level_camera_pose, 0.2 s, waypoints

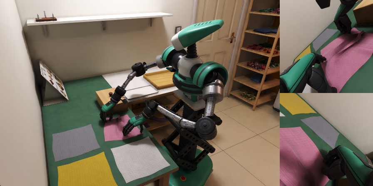R -223 799 1107, -4 100 -3, -85 -5 -52, 14, tips 15 33 124, 21 61 125, 4 62 125, -12 62 122, -28 63 109. L -43 794 974, -14 99 -5, 96 14 25, 96, tips 16 6 123, 21 -104 125, 4 -107 126, -12 -107 122, -28 -103 103. Base. Camera 815, 0 47 88, 100 0 0
R444700527496600497415495448014t500500500i500500500m500500500r500500500l500500500 L489699494486599495596514525096t500500500i500500500m500500500r500500500l500500500 B500500500

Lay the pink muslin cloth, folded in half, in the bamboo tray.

R444700527495600496415494449015t501499501 L489699494486599495596515525096t501502500i500498499l500499500 B500500499
